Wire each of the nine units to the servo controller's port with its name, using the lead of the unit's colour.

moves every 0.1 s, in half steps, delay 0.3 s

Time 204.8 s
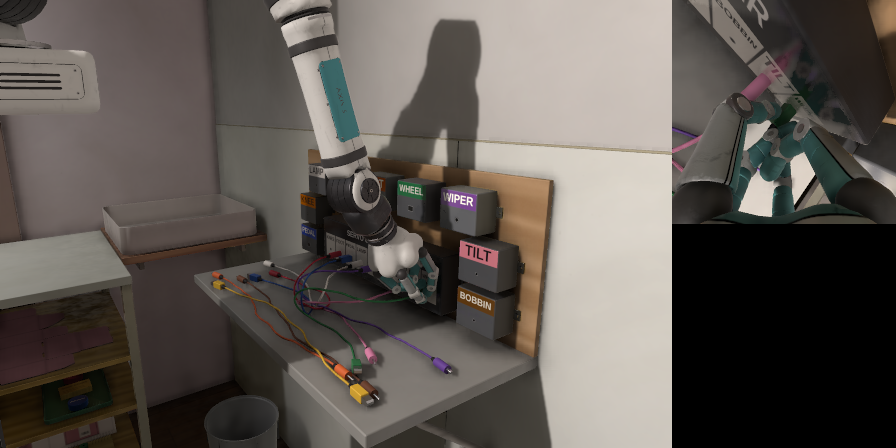C514 R539583461550581531552500415014t500481645i480506598m506512645r490509648l510504630e471436436

hold
R496496498500498500500t500501500
R492486497501494499500
R482480501501488499500
R461482514502476496500
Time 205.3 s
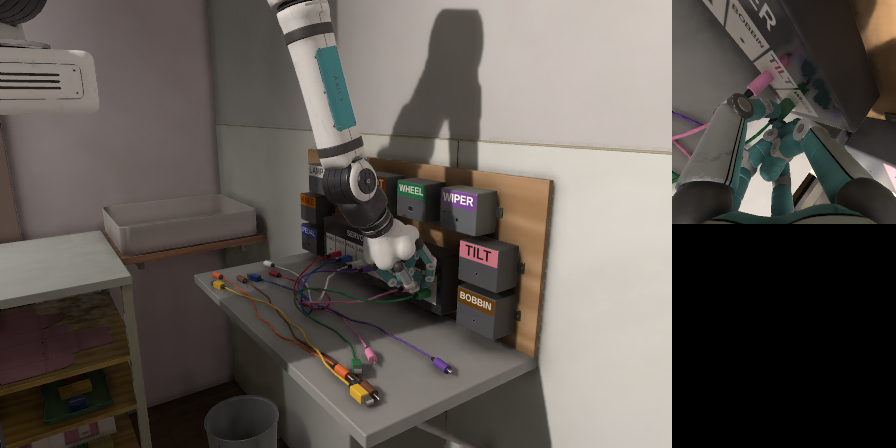C514 R536581461549581532555500416012t500480646i480506598m509513646r494501645l510503630e470434435

R445484529502466496500
R440488536502462496500
R440490538503462497500
R437494538503462497500
R440492538502462496500
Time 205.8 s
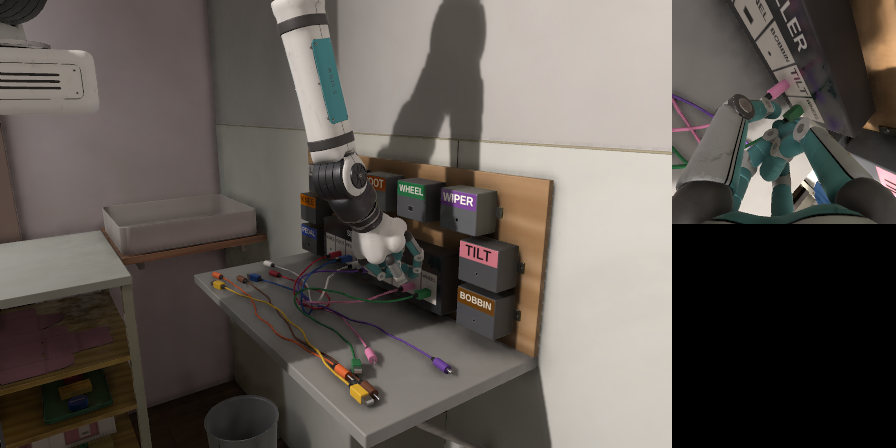C514 R527577465544579542571499429011t500481646i480506598m509513646r494501645l510503630e469429434

R442494540502462496500
R442494540502462496500
R440496541503462497500
R442496540503462497500
R442498540502460496500
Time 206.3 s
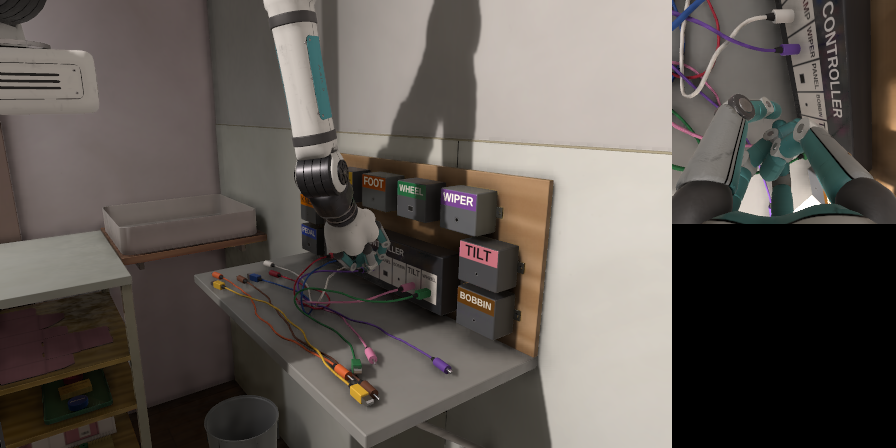C514 R511575477529577556591496458011t500481646i480506598m509513646r494501645l510503630e468428437

R442496540502460496500
R441496543503462497500
R441498543503462497500
R441500543502462496500
R443500541502462496500
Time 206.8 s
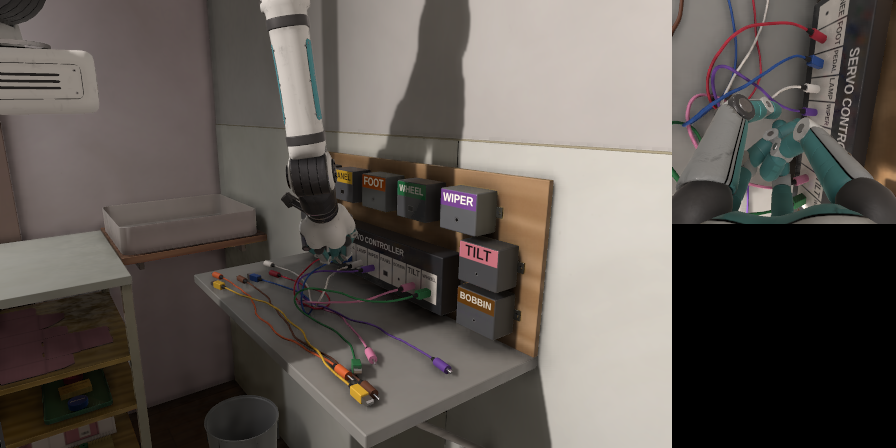C514 R495574489510576565600493493011t500481646i480506598m509513646r494501645l510503630e467428443

R443500541500462497500
R443502541502462496500
R443504541503462497500
R443506541503462497500
R443510541502462496500
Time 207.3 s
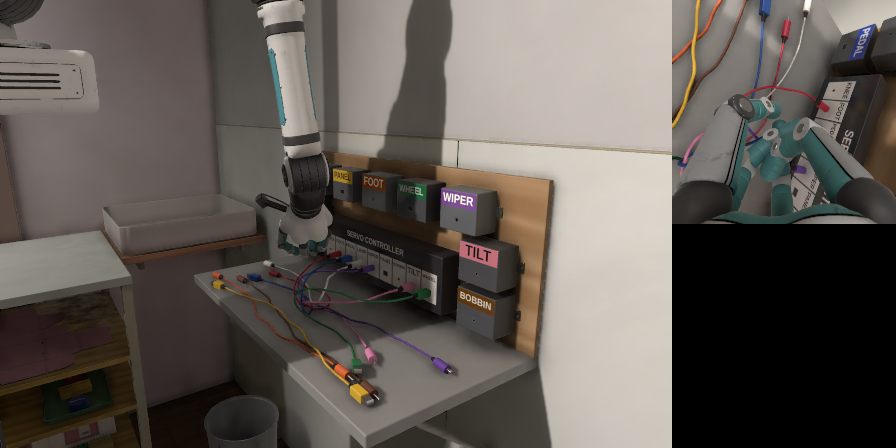C514 R481575500491575565596490525011t500481646i480506598m509513646r494501645l510503630e465428451

R443514541502462496500
R446518541502462496500
R447524537502462496500
R452532533503464497500
R461536528501468499500
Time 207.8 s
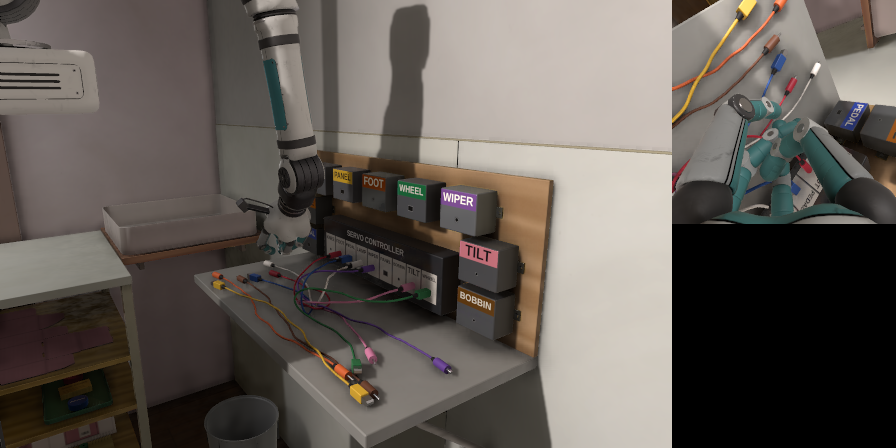C514 R464578513469575559579486560011t500481646i480506598m509513646r494501645l510503630e460433465

R474538519501478499500
R485536511501488499500
R491528502
R496516498
R500506497
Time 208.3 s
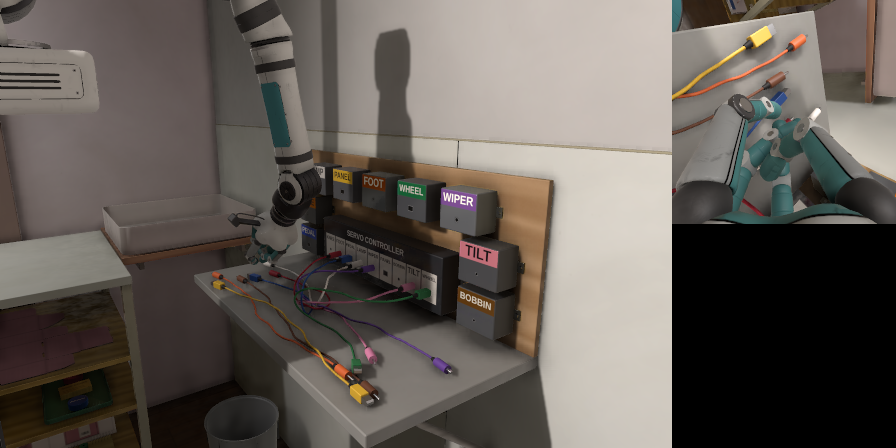C514 R453588521456575549559483579011t500481646i480506598m509513646r494501645l510503630e457444473

hold
hold
hold
hold
R500498497500498500500
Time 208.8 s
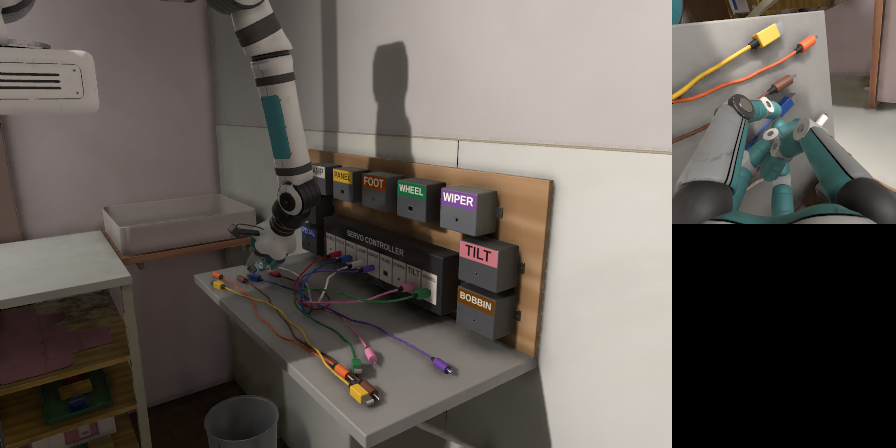C514 R453591521456575549558483579011t500481646i480506598m509513646r494501645l510503630e457446474

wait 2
R499498496r502503500
Rr498509501
Rr498509501
Rr497508502
hold
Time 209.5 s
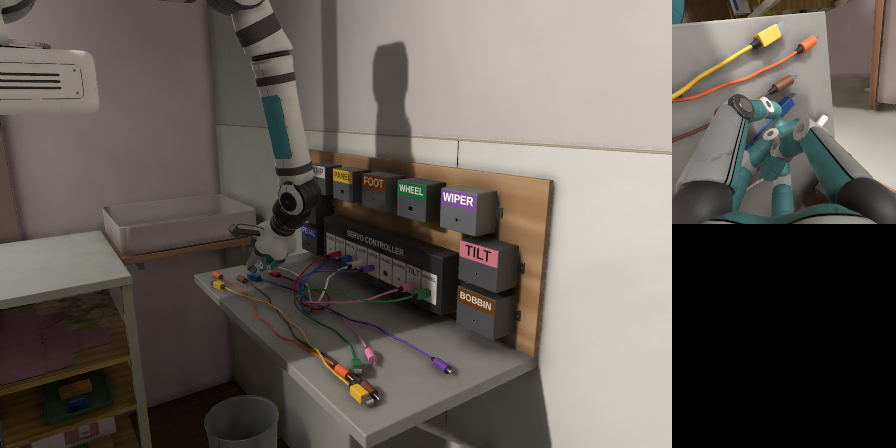C514 R453591521455575548558483580011t500481646i480506598m509513646r495503645l510503630e457446473

hold
hold
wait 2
R481502503487502498500
R464506508475504499500
R456512514467504500500t500499500
